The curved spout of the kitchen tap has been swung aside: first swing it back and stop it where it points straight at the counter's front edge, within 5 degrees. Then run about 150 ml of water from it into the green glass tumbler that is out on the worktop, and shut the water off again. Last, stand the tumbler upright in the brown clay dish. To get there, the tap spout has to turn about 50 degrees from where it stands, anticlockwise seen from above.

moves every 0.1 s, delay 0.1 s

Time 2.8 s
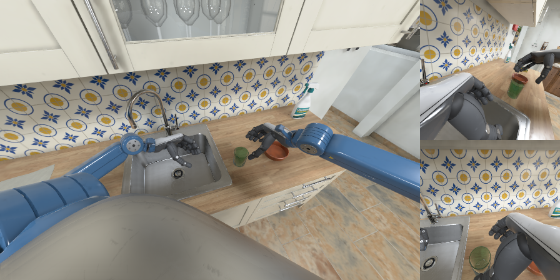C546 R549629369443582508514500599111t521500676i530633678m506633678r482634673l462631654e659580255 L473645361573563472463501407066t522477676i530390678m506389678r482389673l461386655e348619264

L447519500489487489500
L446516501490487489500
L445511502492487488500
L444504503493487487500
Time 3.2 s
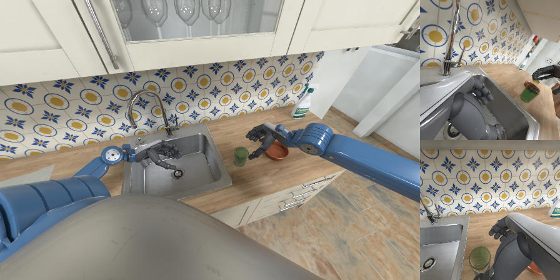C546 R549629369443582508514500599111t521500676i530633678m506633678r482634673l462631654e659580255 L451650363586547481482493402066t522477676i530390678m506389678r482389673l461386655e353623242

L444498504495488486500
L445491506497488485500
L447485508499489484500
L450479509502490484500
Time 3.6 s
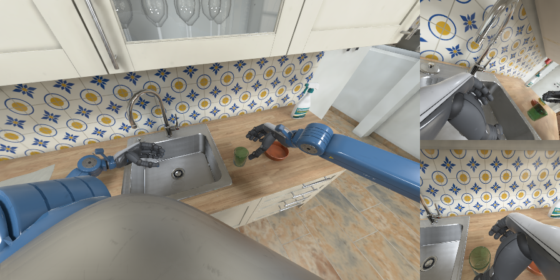C546 R549629370443582508514500599111t521500676i530633678m506633678r482634673l462631654e659580255 L428646367596528496498490401066t522477676i530390678m506389678r482389673l461386655e362629229

L453475510504491485500
L455471510504491485500
L456469510505491485500e515516504
L457468511506491485500
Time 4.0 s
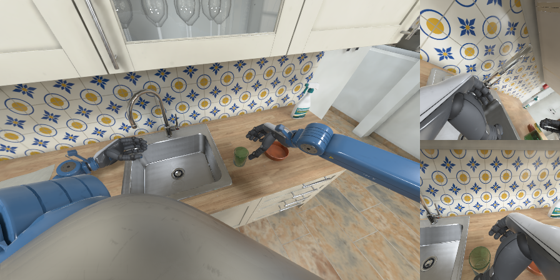C546 R549629370443582508514500599111t521500676i530633678m506633678r482634673l462631654e659580255 L408635373599508510511495401066t522477676i530390678m506389678r482389673l461386655e369635227

L457468511506491485500
L458468512506491485500
L467467513506491485500
L485464517505492486500e512515513
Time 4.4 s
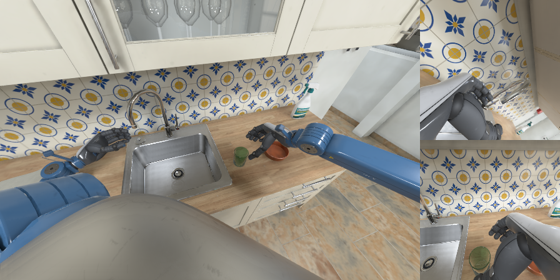C546 R550629370443582508514500599111t521500676i530633678m506633678r482634673l462631654e660580255 L390621379597488523523499403066t522477676i530390678m506389678r482389673l461386655e374641231

L504467517504494489500e509511511
L518476513503496494500
L520487507
L513494502
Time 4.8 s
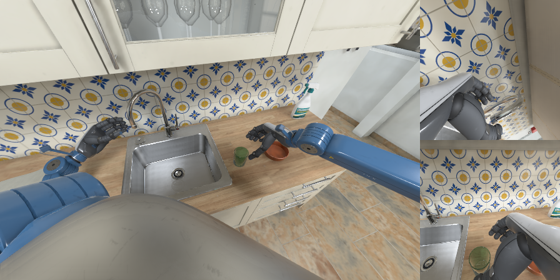C546 R549629369443582508514500599111t521500676i530633678m506633678r482634673l462631654e659580255 L393611385593479529529501404066t522477676i530390678m506389678r482389673l461386655e377644234

hold
hold
hold
hold
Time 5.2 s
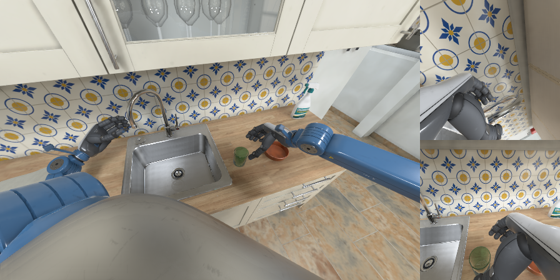C546 R549629369443582508514500599111t521500676i530633678m506633678r482634673l462631654e659580255 L394611385593478529530500404066t522477676i530390678m506389678r482389673l461386655e377645234

hold
R502499498 L503497498
R502498497 L503497497
hold
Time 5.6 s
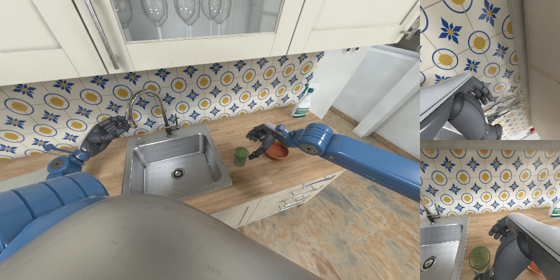C546 R550629369443582508514500599111t521500676i530633678m506633678r482634673l462631654e660580255 L395610385593478529529500404066t522477676i530390678m506389678r482389673l461386655e377645234

hold
hold
R497506500t500503500m500498500r500498500l499497501 L506497501t500499500i500502500m500501500r500502500l500502500
R493514500t500506500i500496500m500495500r500495500l499493502 L513496503t500495500i500506500m500505500r500505500l500506500
R489524500t500509500i500493500m500492500r500492500l499492501 L520495505t500492500i500509500m500508500r500508500l500509500
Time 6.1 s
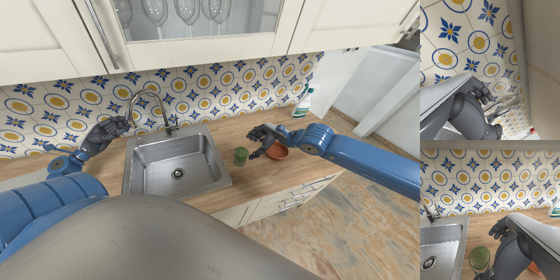C546 R550630369443582508514500599110t521501676i530633678m506632678r482634673l462629654e660580255 L395610385593478529529500404065t522477676i530391678m506390678r482390673l461387655e377645234

R488528501t500510500i500490500m500490500r500490500l499493499 L522495506t500490500i500510500m500510500r500510500l500510500
R486531500t500511500i500490500m500489500r500489500 L520495505500500499500t500490500i500510500m500510500r500511500l500510500
R486530501t500511500i500489500m500489500r500489500l500494499 L516496504t500490500i500511500m500511500r500511500l500510500
R488526500t500511500i500489500m500489500r500490500l500493500 L509497501500500500500t500491500i500511500m500511500r500510500l500510500
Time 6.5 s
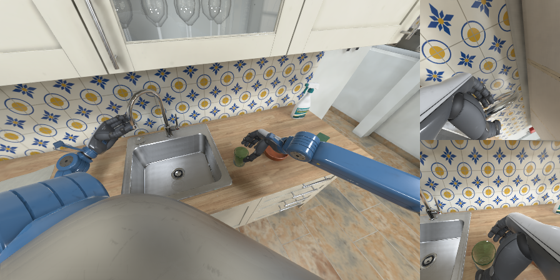C546 R544643370443582508514500599084t522515676i530620678m506619678r482620673l461616655e655590258 L404608388593477528529500404040t522465677i530404678m506403678r482403673l461401655e378646235

R491519500t500510500i500489500m500490500r500490500 Lt500490500i500506500m500511500r500510500l500510500
R496509499t500510500i500502500m500490500r500490500l500495500 Lt500490500i500501499m500505500r500505500l500505500
Rt500497500m500495500r500495500l500495500 Lt499497500i500500499m499500500r500505500l500504500
R500499498t500501500i500496500m500500499r500496500l500498500 Lt499497500m500499500
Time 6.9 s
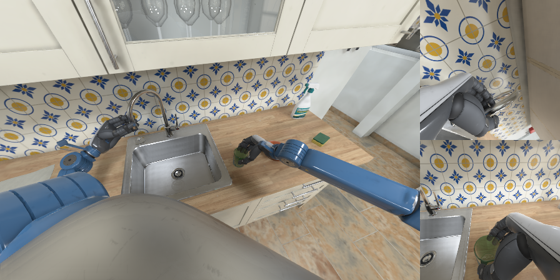C546 R541650371443582508514500599066t522524677i530614678m506608678r482607673l461608655e653594259 L406608388593477528529500404020t522453677i530411678m506412678r482414673l461411655e378646235

Rt500509499i500489499m500498499 Lt500497499i500504499m500503499r500504500l500504500
Rt501518498i500486499m500497499 Lt501491497i500507498m501505498r500502499
Rt501518497m500496499 Lt502486495i500510498m500506498r500503499
Rt501519497i500488498m500494499r500499500l500499500 Lt502484495m500506498r500503499
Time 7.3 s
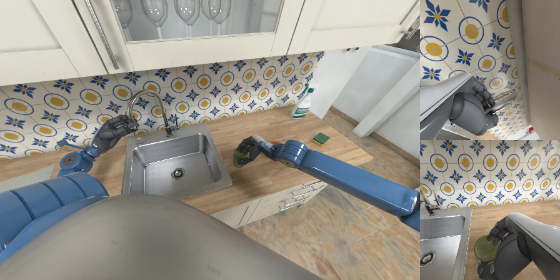C546 R541650371443582508514500599063t522525676i530610678m506608678r482604673l461607655e652595259 L406608388593477528529500404017t522451676i530412678m506413678r482416673l460415655e378646235

Rm500493499r500498500l500497500 Li499509497
Rr500498500 Lt501484495i499510497
Lr501503499
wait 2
R499498498
hold
R500498499
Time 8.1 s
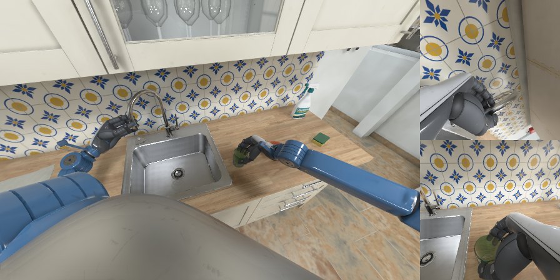C546 R540650371443582508514500599062t521525676i530610678m506607678r482602673l461604655e652595259 L406608388593477528529500404017t521451676i530412678m505413678r482417673l460415655e378646235

hold
R501493499 L503499496500499500500
R500484498 L508499492500497500500e502498489
R494472499500499500500 L516499488500494500500e507498480
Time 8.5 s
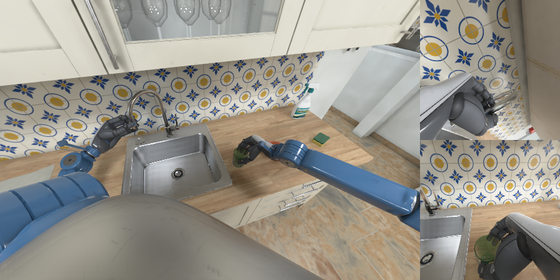C546 R540648371443582508514500599062t521525676i530610678m506607678r482602673l461604655e653593259 L406608388593477529530500405017t521451676i530412678m505413678r482417673l460415655e379646233

R484464501500497500500 L524499484500492500500e513500474
R468467503500494500500 L530499483499490500500e518501470
R455480505500492500500 L534499484500489500500e517499470
R447492506500491500500 L535499485500488500500e513496473
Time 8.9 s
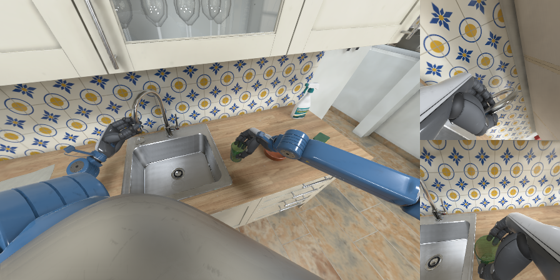C546 R531636372443582505509500600062t521525676i530610678m506607678r482602673l461604655e648588269 L416608383588478541542500409016t521451676i530412678m505413678r482417673l460415655e385645222

R447497506500491500500 L536499488500489500500e506493478
R454498504501493500500 L537498490500489500500e492487485
R466498503501495500500 L538497493501489500500e472478496
R479499500501497501500 L538497495501489500500e457474510
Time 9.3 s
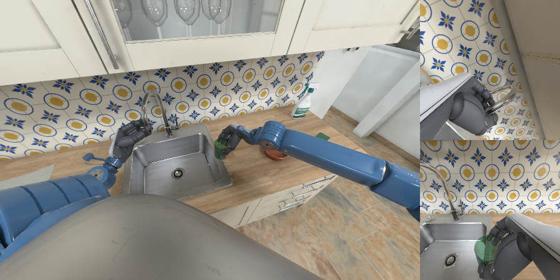C546 R511636374443582498497501600062t521525676i530610678m506607678r482602673l461604655e638588282 L430608381580478556557500418015t522449675i530412678m505414678r482417673l460415655e383640214

R492497500 L537497497501490500500e463482521
L532498499500491500500t501488497i500512497m501506498r500503499e478494525
L526497500500493500500
R502499498500500500500 L518497499500496500500t501491497i499514496r500503499
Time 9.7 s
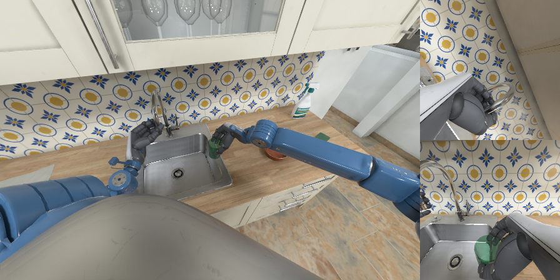C546 R507636375443582497495500600062t521525676i530610678m506607678r482602673l461604655e637588283 L442608382570477567569500428008t522443674i530411678m506416677r482419672l460415655e374637222

L509498497t500497499i499515496m500504499l500502500
R500498498 Lt500499500i499511497
Lt500500501m500502499
Lt500501500i500510497
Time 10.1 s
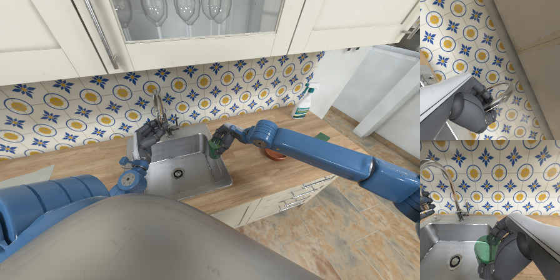C546 R507636375443582497495500600062t521525676i530610678m506607678r482602673l461604655e637588283 L445608382569477569571500429005t521442674i530412679m506418677r482420672l460417655e373638223

Rt503518497i499488498 Lt500502500i500509497m500501499r500499500
Lt500504501i500508498m500501500
R502498498 Lt501501500i500506498
Lt501498500i500508498
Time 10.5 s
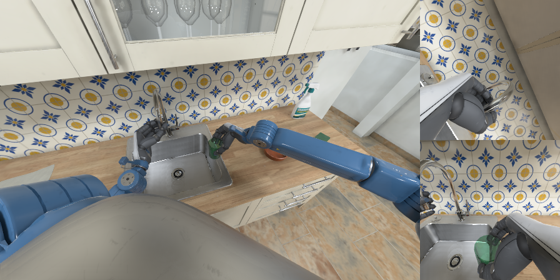C546 R507636375443582497495500600062t522525677i530610678m506607678r482602673l461604655e637588283 L445608382569478569570500429008t521444674i530412679m506417677r482420672l460417655e373637223

Lt501498499i500508498m500501499r500499500
hold
Li499508498
hold
L500498498t500499500i499509497
Lm500502499
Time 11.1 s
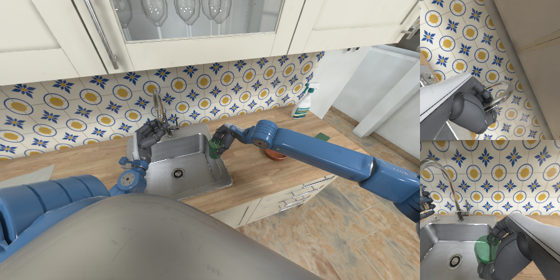C546 R508636375443582497495500600062t522525677i530610678m506607678r482602673l461604655e637588283 L445608382569478569570500429008t522443674i530411679m506417678r482418672l460417655e373637224

hold
Rt501519497 L501499497
hold
L502499496500499500500t500497499
L504499496500497500500i500508498
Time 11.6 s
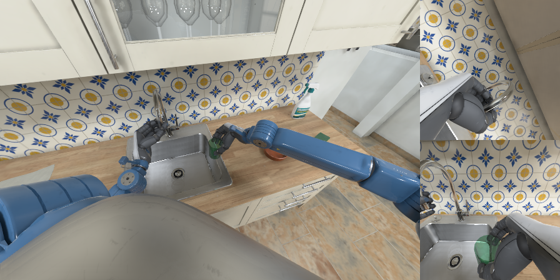C546 R507636375443582497495500600062t522525677i530610678m506607678r482602673l461604655e637588283 L445608383569478569570500429006t522443674i529412678m506418677r482418672l460417655e373637224

L507499497500495500500t500496499m500502500
L509498497500494500500i500509498
L510498497500494500500t500498500
L509498497501494500500t500501500i499509498
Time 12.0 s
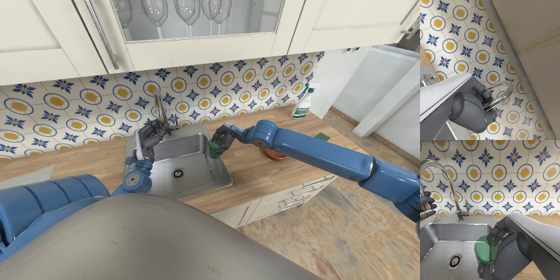C546 R508636375443582497495500600062t522525677i530610678m506607678r482602673l461604655e637588283 L447608383563478574576499435005t522441674i530411679m506417678r482418672l460417655e376641226

L507498497501496500500t500502500i499508498m500501499r500499500
Lt500503501i500507498
Lt500503501
Rt500518497i500488499 Lt500501501i500508498
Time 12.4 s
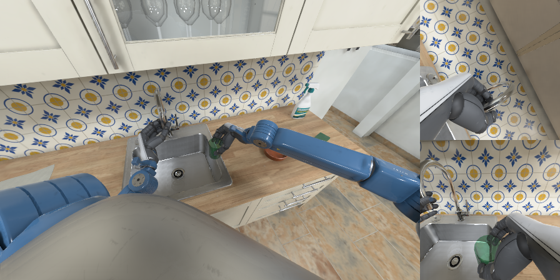C546 R507636375443582497495500600062t522525677i530610678m506607678r482602673l461604655e637588283 L449608383561478576578499438009t522444675i530410679m506417678r482417672l460417655e379643227

Lr500499501
L502498496t499506502i500507499m500500501l501496500
Li500508499
Li500510498l500497500
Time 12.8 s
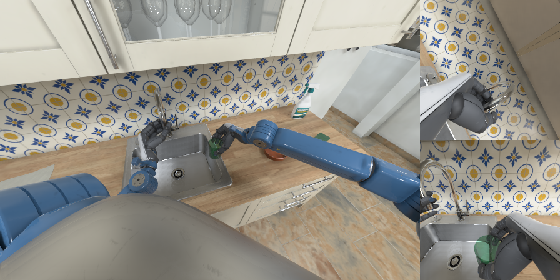C546 R507636375443582497495500600062t521525676i530610678m506607678r482602673l461604655e637588283 L449608383561478576578499438014t521449676i530410680m506416679r482416673l461414655e379643227

L500498498i499512497m500501499
Li499513497
Li499513496
Li499513496
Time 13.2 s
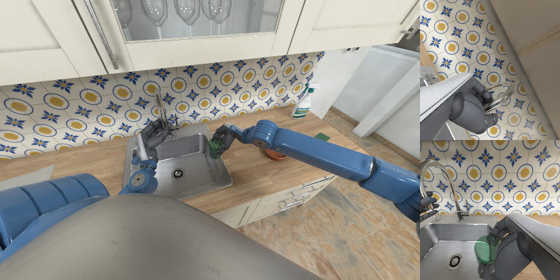C546 R507636375443582497495500600062t521525676i530610678m506607678r482602673l461604655e637588283 L448608384561478576578499438014t521450677i530413679m506417678r482416673l461414655e379643227

Li499513496m500500499
R496498498500499500500 Lt500503500i499511496m500497500r500497500l500497500
R487499500500498500500 L501499497t500506500i500507496m500494500r500494500l500494500
R474502502500496500500 L500499497t500509500i500502496m500491500r500491500l500491500
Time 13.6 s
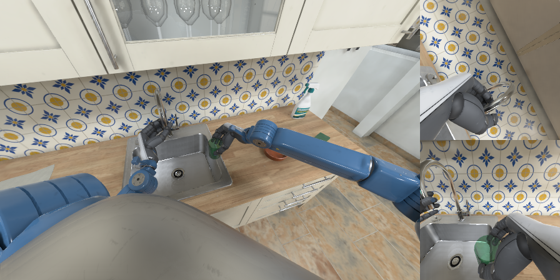C546 R506636375443582496494500600062t521525676i530610678m506607678r482602673l461604655e636588283 L448608384561478576578499438016t521452677i529413679m506415678r482415673l461412655e378643227

R461506504501494500500 L498499498t501510500i500498496m500490500r500490500l500490500
R453511505501493500500 L497499498t501511500i500492498m500489500r500489500l500489500
R450516505501493500500 L497499499t500511500i500487499m500489500r500489500l500489500
R451522505501494500500 L498499498t500511500i500483501m500489500r500489500l500489500
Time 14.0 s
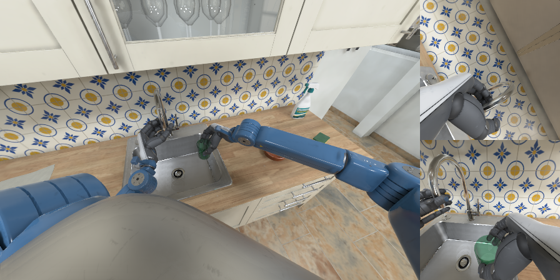C546 R487641377443582490484501599062t521525676i530610678m506607678r482602673l461604655e622590295 L448608384561478576578499438043t521466677i530405675m506400678r482399673l461396655e378643228

R454528504501495500500 L498499497t500508500i500488502
R458532504501497500500t503518497i499488498 L497500494i500494502
R460536503501498500500 L495501491i500499502
R461537503502498500500 L491503485
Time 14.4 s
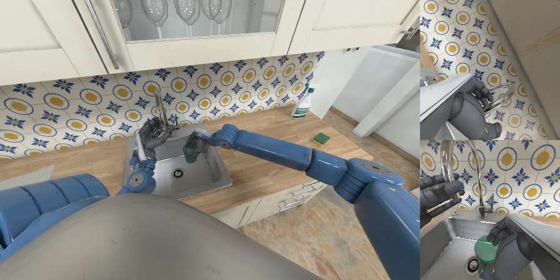C546 R469655380444582486477501597062t522525676i529610678m505607678r482602673l461604655e606597301 L446609383561478576578500438060t521474677i530392678m506393678r482392673l461390655e379642224

R460537503502497501500e457530504 L485505478
R461538503501498501500e455538498 L477507472499501500500
R463540502501498500500e455536496 L468508469499504501500
R470538502e460536492 L465507473498506503500e508475455
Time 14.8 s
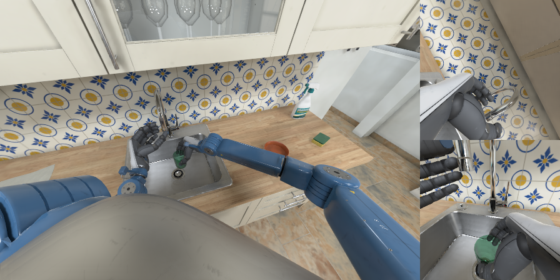C546 R455669381445582483473501596062t522525676i529610678m505607678r482602673l461604655e593606303 L439611374562479576578499437060t521474677i530393678m506393678r482392673l461389655e380637213

R481531501502500500500e470531489 L470505485498507503500e502481473
R491526500e480523490 L477503495498508503500e499490489
R495522501e485514494 L479502499498508503500e478481501
R495520501501500500500t501518497m501493498e487510497 L479502499497507504500e452461509
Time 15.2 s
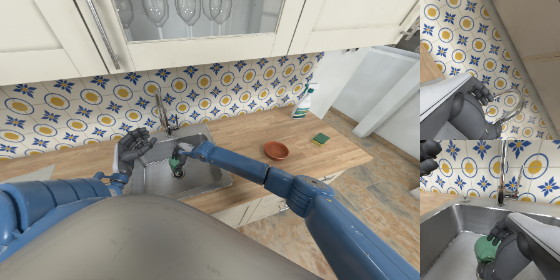C546 R448682383445582483471500596062t522525676i529610678m505607678r482602673l461604655e581617300 L428614369571483569570500428060t521474677i530393678m506393678r482392673l461389655e382628200

R497516499 L479500499497507504500e436444518
R499512498 L480500500498508503500e441442523
R501509499 L482499501498508503500e459455519
R501507499 L485498501498507503500e480476510
